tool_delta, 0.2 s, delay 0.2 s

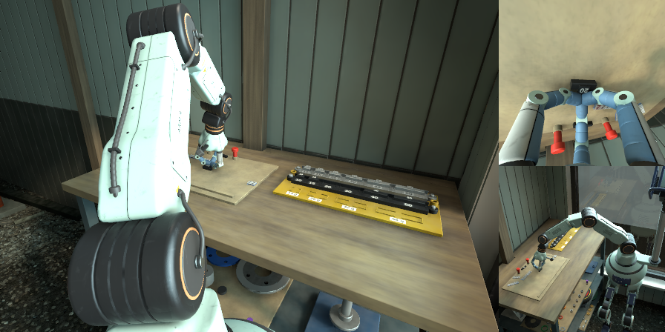R -134 394 920, -15 94 31, -61 -33 72, 0, tips 0 -7 133, 6 3 134, -6 3 133. Base. Camera 414, 0 40 92, 100 0 0

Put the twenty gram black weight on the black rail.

R515497478500500500501t500503498i494496496m506497496
